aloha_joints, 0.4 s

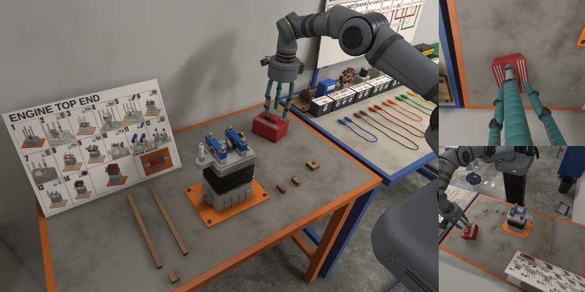R joints 35 -41 65 45 -23 83 112, 691 -44 109, -1 0 -100, -76 65 1, 58. Torso joints 789. Base. Camera 32 593 684, 65 -39 -65, -50 -87 2
[0.618, -0.710, 1.142, 0.788, -0.410, 1.442, 1.951, 0.45, 0.789, 0.000, 0.000, 0.000]

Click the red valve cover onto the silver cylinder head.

[0.611, -0.700, 1.151, 0.776, -0.410, 1.436, 1.960, 0.45, 0.789, 0.000, 0.000, 0.000]
